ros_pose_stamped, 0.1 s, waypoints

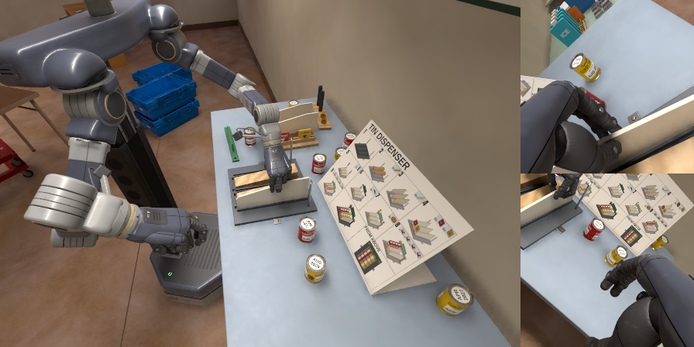R 336 -440 245, -1 0 -100, 86 51 -1, 59, tips 15 10 124, 24 83 125, 7 83 125, -10 40 66, -21 39 59. L 496 -121 101, 6 -6 -100, -36 93 -8, 1, tips 16 -36 124, 25 -52 126, 6 -53 125, -10 -43 56, -22 -42 51. Base. Camera 579 -688 720, -16 70 -69, 98 17 -5
right_pose: {position: {x: 0.3361, y: -0.4398, z: 0.2451}, orientation: {x: -0.497, y: -0.868, z: 0.002, w: 0.003}}
right_gripper: {position: 0.0586}
right_thumb: {thumb_x: 0.0150, thumb_y: 0.0096, thumb_z: 0.1244}
right_index: {index_x: 0.0242, index_y: 0.0832, index_z: 0.1253}
right_middle: {middle_x: 0.0065, middle_y: 0.0832, middle_z: 0.1253}
right_ring: {ring_x: -0.0103, ring_y: 0.0401, ring_z: 0.0661}
right_little: {little_x: -0.0211, little_y: 0.0391, little_z: 0.0594}
left_pose: {position: {x: 0.4963, y: -0.1215, z: 0.1013}, orientation: {x: -0.185, y: 0.982, z: -0.036, w: 0.024}}
left_gripper: {position: 0.0013}
left_thumb: {thumb_x: 0.0158, thumb_y: -0.0364, thumb_z: 0.1238}
left_index: {index_x: 0.0247, index_y: -0.0521, index_z: 0.1261}
left_middle: {middle_x: 0.0061, middle_y: -0.0532, middle_z: 0.1247}
left_ring: {ring_x: -0.0101, ring_y: -0.0434, ring_z: 0.0557}
left_little: {little_x: -0.0221, little_y: -0.0423, little_z: 0.0508}
base: {forward: 0.0000, left: 0.0000, turn_left: 0.000}

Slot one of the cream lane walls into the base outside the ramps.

right_pose: {position: {x: 0.3363, y: -0.4403, z: 0.2450}, orientation: {x: -0.496, y: -0.868, z: 0.002, w: 0.002}}
right_gripper: {position: 0.0596}
right_index: {index_x: 0.0242, index_y: 0.0838, index_z: 0.1253}
right_middle: {middle_x: 0.0065, middle_y: 0.0839, middle_z: 0.1253}
right_ring: {ring_x: -0.0104, ring_y: 0.0402, ring_z: 0.0663}
right_little: {little_x: -0.0206, little_y: 0.0384, little_z: 0.0588}
left_pose: {position: {x: 0.4979, y: -0.1213, z: 0.0976}, orientation: {x: -0.186, y: 0.982, z: -0.037, w: 0.026}}
left_gripper: {position: 0.0000}
left_thumb: {thumb_x: 0.0157, thumb_y: -0.0425, thumb_z: 0.1217}
left_index: {index_x: 0.0237, index_y: -0.0481, index_z: 0.1246}
left_middle: {middle_x: 0.0061, middle_y: -0.0507, middle_z: 0.1232}
left_ring: {ring_x: -0.0104, ring_y: -0.0428, ring_z: 0.0560}
left_little: {little_x: -0.0211, little_y: -0.0409, little_z: 0.0520}
base: {forward: 0.0001, left: 0.0000, turn_left: 0.000}
